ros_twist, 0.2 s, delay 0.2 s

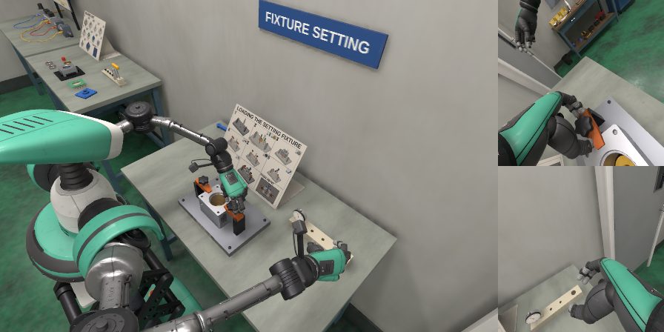R 436 -526 288, 59 49 -64, 64 -76 1, 44, tips 15 17 124, 24 76 125, 7 77 125, -10 40 66, -21 39 59. L 413 -166 152, 1 1 -100, 13 99 1, 49, tips 15 -14 124, 24 -79 126, 6 -79 125, -10 -41 66, -21 -39 59. Base. Camera 8 -691 963, 50 53 -68, 73 -68 0

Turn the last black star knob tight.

right_twist: {linear: {x: 0.000, y: 0.000, z: 0.000}, angular: {x: 0.00, y: 0.00, z: 0.00}}
right_gripper: {position: 0.045}
right_thumb: {thumb_x: 0.000, thumb_y: 0.000, thumb_z: 0.000}
right_index: {index_x: 0.000, index_y: 0.000, index_z: 0.000}
right_middle: {middle_x: 0.000, middle_y: 0.000, middle_z: 0.000}
right_ring: {ring_x: 0.000, ring_y: 0.000, ring_z: 0.000}
right_little: {little_x: 0.000, little_y: 0.000, little_z: 0.000}
left_twist: {linear: {x: -0.004, y: 0.001, z: -0.003}, angular: {x: 0.01, y: 0.02, z: 1.44}}
left_gripper: {position: 0.049}
left_thumb: {thumb_x: 0.000, thumb_y: 0.000, thumb_z: 0.000}
left_index: {index_x: 0.000, index_y: 0.000, index_z: 0.000}
left_middle: {middle_x: 0.000, middle_y: 0.000, middle_z: 0.000}
left_ring: {ring_x: 0.000, ring_y: 0.000, ring_z: 0.000}
left_little: {little_x: 0.000, little_y: 0.000, little_z: 0.000}
cmd_vel: {linear: {x: 0.000, y: 0.000}, angular: {z: 0.00}}
